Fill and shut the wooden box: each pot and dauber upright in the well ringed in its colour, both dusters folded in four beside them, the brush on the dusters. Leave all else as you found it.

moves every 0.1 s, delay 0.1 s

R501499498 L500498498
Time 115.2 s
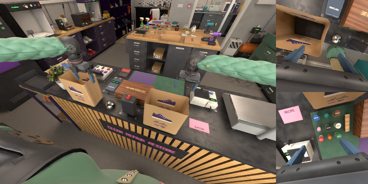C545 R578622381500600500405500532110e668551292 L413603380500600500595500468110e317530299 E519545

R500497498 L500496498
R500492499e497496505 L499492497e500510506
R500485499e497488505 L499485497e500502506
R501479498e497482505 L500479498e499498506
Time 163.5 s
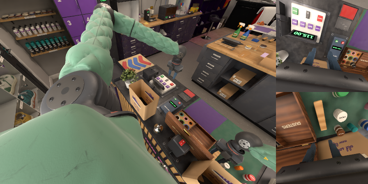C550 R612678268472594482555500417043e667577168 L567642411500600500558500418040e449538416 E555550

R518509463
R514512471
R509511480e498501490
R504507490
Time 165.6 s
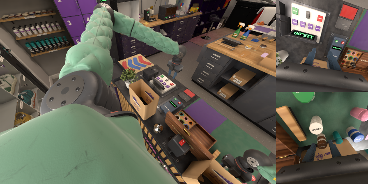C550 R618690255472594481555500417043e664580158 L567642412500600500558500418040e449538416 E555550

hold
R499499498
R499499498500500500497
R500499498500500500497
R500499499500500500497
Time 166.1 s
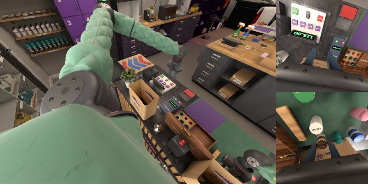C550 R618690255472594481555500417037e664580157 L567642412500600500558500418040e449538416 E555550

R500499499500500500497
R499499499500500500497
R499499498500500500497
R500499498500500500497
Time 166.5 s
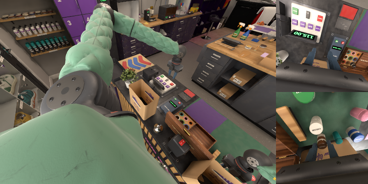C550 R618690255472594481555500417031e664580158 L567642412500600500558500418040e449538416 E555550

R500499498500500500497
R500499499500500500497
hold
R499499499500500500497
R499499499500500500497
R500499499500500500497
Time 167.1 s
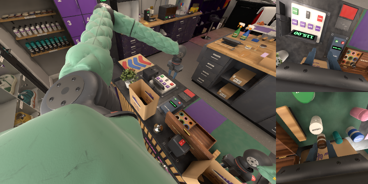C550 R618690255471594480555499417029e664580158 L567642412500600500558500418040e449538416 E555550

R500499498
hold
R499499498501500500497
hold
R500497499
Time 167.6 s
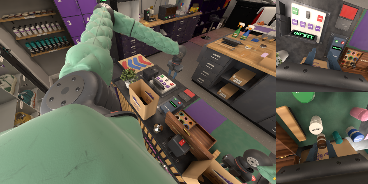C550 R618690255471594481555500417029e664580157 L567642412500600500558500418040e449538416 E555550

R500486499
R500473499e503486499
R499463499e503482498
R497461502e503484500
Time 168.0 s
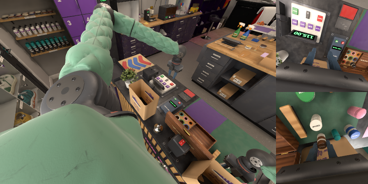C550 R618683255472594481555500417029e665574155 L567642412500600500558500418040e449538416 E555550

R490465515e505490515
R481471529e507496533
R478481536e507501543
R479490538e505505547
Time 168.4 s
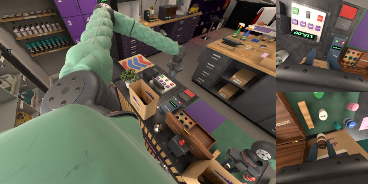C550 R613669264472594481555500417029e667571166 L567642412500600500558500418040e450539417 E555550

R479494539e503507550
R479495539e501508549
R478496539e499509549
R475497540e497509552
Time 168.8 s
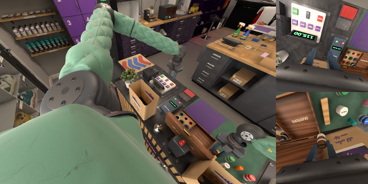C550 R603667281472594481555500417029e668574185 L567642411500600500558500418040e449538416 E555550

R474498539e495509551
R473499538e493510549
R473500537e491510548
R473500537e489511547
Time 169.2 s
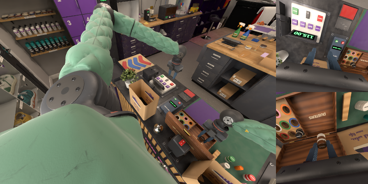C550 R592667299471594481555500417029e665577206 L567642411500600500558500418040e449538416 E555550

R473501536e487511546
R473503535e485511546
R474505535e483512545
R475510534e482514542
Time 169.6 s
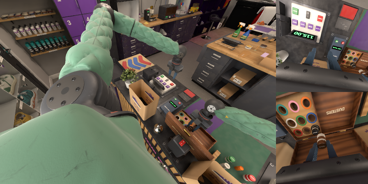C550 R580668315471594481555500417029e659581225 L567642411500600500558500418040e450538415 E555550

R481520527
R488529517
R495529507
R499523500
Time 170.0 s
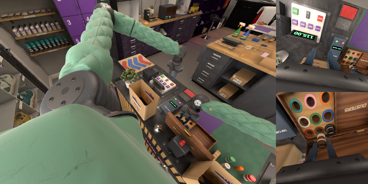C550 R573678326471594480555500417029e654588234 L568642410500600500558500418040e450538415 E555550

R500512498
hold
hold
R499499499
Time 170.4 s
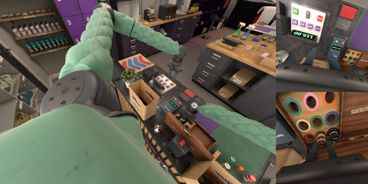C550 R573683326471594481555500417029e653590235 L567642410500600500558500418040e450538415 E555550

hold
hold
hold
hold
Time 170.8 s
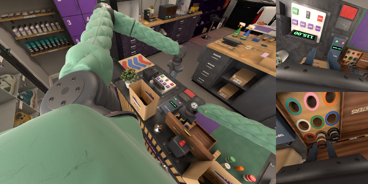C550 R573683326471594481555500417029e653591235 L568642410500600500558500418040e450538415 E555550

R500498498
R500498498
R500498498
hold
hold
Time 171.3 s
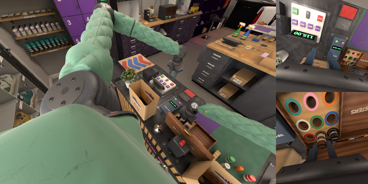C550 R574683326471594481555500417029e653590235 L567642410500600500558500418040e450538415 E555550

hold
R500500498
R500503498
R499504499
R499504499
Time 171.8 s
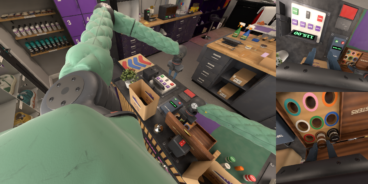C550 R573685326471594481555500417029e653591235 L567642410500600500558500418040e450538415 E555550

R500503499
R500504498
R500504498
R500503499
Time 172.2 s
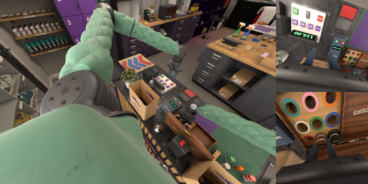C550 R574687326471594481555500417029e652593235 L567642410500600500558500418040e450538415 E555550

R500503499
R500503498
hold
hold
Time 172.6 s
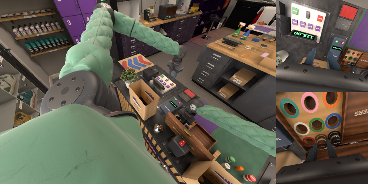C550 R574688326471594481555500417029e652593235 L567642410500600500558500418040e450538415 E555550

hold
R499499499501500500507
hold
hold
hold
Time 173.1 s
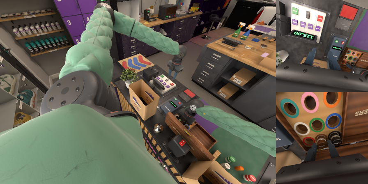C550 R574688326471594482555501417036e652593235 L567642410500600500558500418040e450538415 E555550

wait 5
R499499499
hold
hold
hold
R501487498499500500500
R504475496499500500507
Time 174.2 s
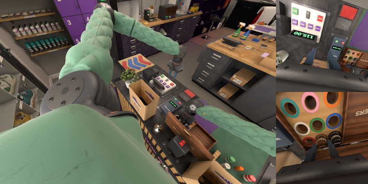C550 R573687326471594481555500417036e652593235 L567642410500600500558500418040e450538415 E555550

R515472487
R527475477500500500508
R534485472
R534495471
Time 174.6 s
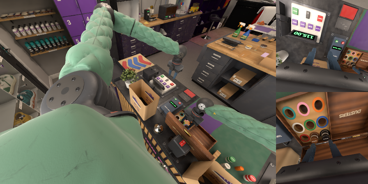C550 R584677318471594481555500417044e659586224 L568642410500600500558500418040e450538415 E555550

R534498470e511492470
R534499470e510492470
R535499470e509494468
R535499469e508495467
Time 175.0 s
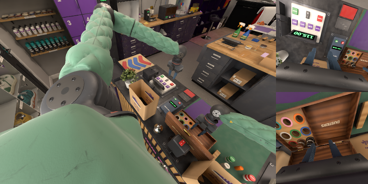C550 R599677306471594481555500417044e664582208 L567642411500600500558500418040e449538416 E555550

R536498467e507494466
R536499466e506494465
R536499466e504495467
R537500466e503495467
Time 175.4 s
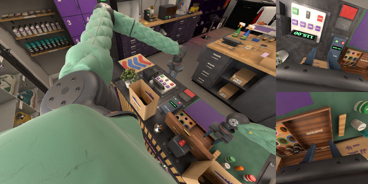C550 R615677292471594481555500417044e667578190 L567642411500600500558500418040e449538416 E555550

R535500467e502494469
R535500466e501494469
R535499465e500494469
R534499466e499496471
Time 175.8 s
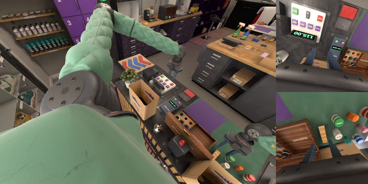C550 R631678278471594481555500417044e667574174 L567642411500600500558500418040e449538416 E555550

R534499466e498496472
R533499467e498495475
R533500466e497496475
R531501467e497496478
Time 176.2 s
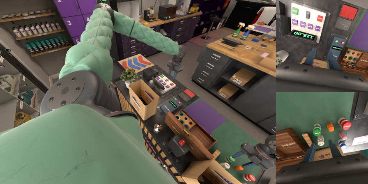C550 R645678264471594481555500417044e666571160 L567642411500600500558500418040e449538416 E555550

R529505467
R527509469
R520512475
R514511482
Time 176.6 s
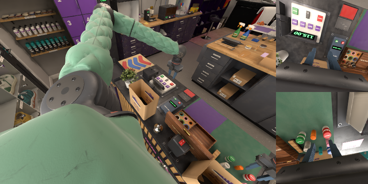C550 R657681252471594481555500417044e664571150 L567642412500600500558500418040e449538416 E555550

R507506491
R502501497
hold
hold
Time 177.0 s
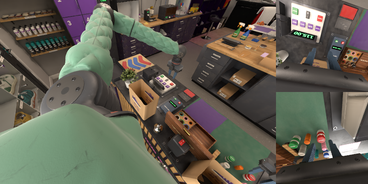C550 R659683250471594481555500417044e664571148 L567642412500600500558500418040e449538416 E555550

hold
hold
R499503499
R499507499
R499511499
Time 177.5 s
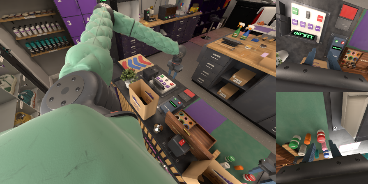C550 R659684250471594481555500417044e664572149 L567642412500600500558500418040e449538416 E555550

R500513499
R500511499
R499507499
R499503499
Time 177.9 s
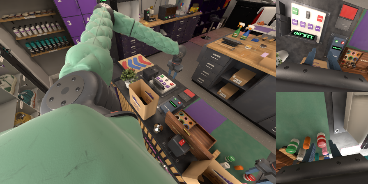C550 R659690250471594481555500417044e664574150 L567642412500600500558500418040e449538416 E555550

hold
hold
R499499499500500500497
hold
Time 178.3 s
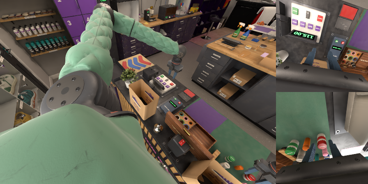C550 R659690250471594481555500417043e664575151 L567642412500600500558500418040e449538416 E555550

R500499499501500500497
R500499499501500500497
R499499499500500500497
R499499499500500500497
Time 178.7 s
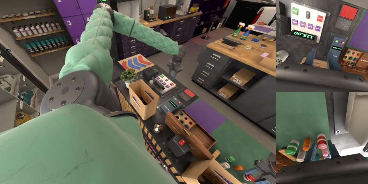C550 R659690250471594481555500417037e664575150 L567642412500600500558500418040e449538416 E555550

R500499499500500499497
R500499498500500499497
R499498499500500500497
R499498499500500500497
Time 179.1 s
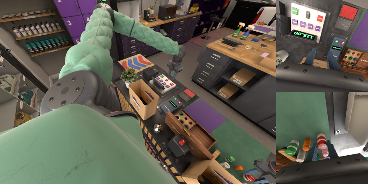C550 R659690250472594481555500417031e664575150 L567642412500600500558500418040e449538416 E555550

R499499499500500500497
R500499498500500500497
R500499499500500500497
R499499499500500500497
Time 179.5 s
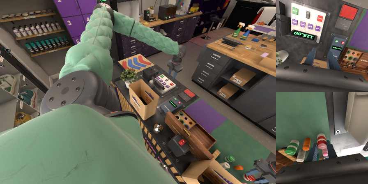C550 R659690250472594481555500417029e664575150 L567642412500600500558500418040e449538416 E555550

R499499499500500500497
R500499498500500500497
hold
hold
R499499499
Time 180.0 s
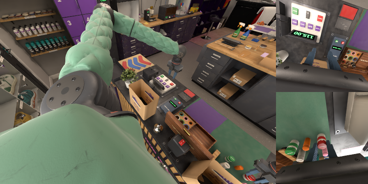C550 R659690250472594481555500417029e664575150 L567642412500600500558500418040e449538416 E555550

R499497499
R499485499
R500472499e502488499
R499464499501500500500e502484498
R496461502e502484499
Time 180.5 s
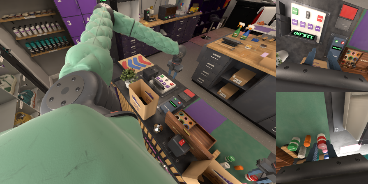C550 R658682250472594481555500417029e663570147 L567642412500600500558500418040e449538416 E555550

R486464512
R474471523
R469482529
R469491531
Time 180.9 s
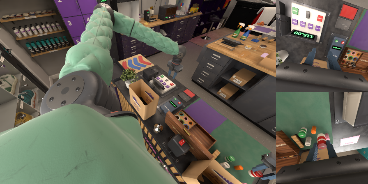C550 R651669257472594482555500417029e665566153 L567642412500600500558500418040e449539417 E555550

R469495531e507505538
R468496531
R467496531
R466496532
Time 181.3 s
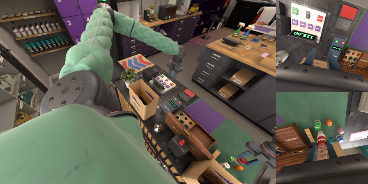C550 R637667271472594481555500417029e668568166 L567642411500600500558500418040e449538416 E555550

R466497533
R466497534e501509546
R466498533e500507545
R467498532e498508544
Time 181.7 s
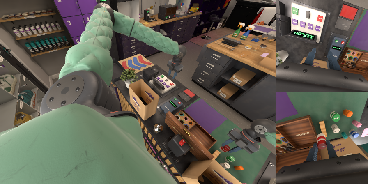C550 R622666286472594481555500417029e668571184 L567642411500600500558500418040e449538416 E555550

R466499532e497508544
R465498531
R464499530
R464499530
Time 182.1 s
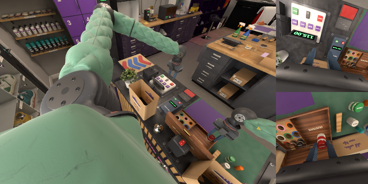C550 R607666301472594481555500417029e667574201 L567642411500600500558500418040e449538416 E555550

R464500530
R464500530
R463500529e486510545
R464500529e485508544
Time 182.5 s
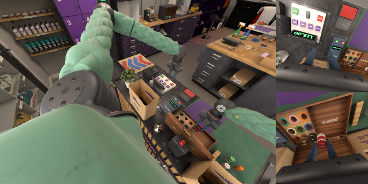C550 R592667314472594481555500417029e662578219 L567642411500600500558500418040e449538415 E555550

R465501529e483510543
R466502528e482512540
R467504528e480513540
R469509526e479514538
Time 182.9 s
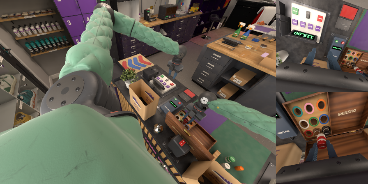C550 R577668327472594481555500417029e655581236 L567642411500600500558500418040e450538415 E555550

R475520521
R484529514
R493528505
R498523500
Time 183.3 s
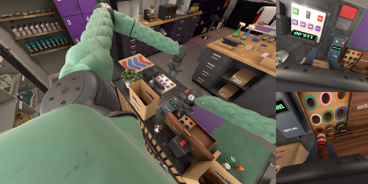C550 R567678336472594481555500417029e649589245 L568642410500600500558500418040e450538415 E555550

R500512498
R499503498
hold
hold
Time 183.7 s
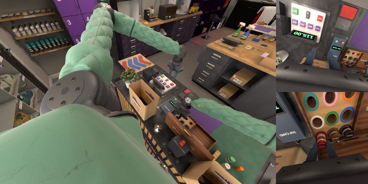C550 R567683336472594481555500417029e647591245 L568642410500600500558500418040e450538415 E555550

hold
hold
hold
hold
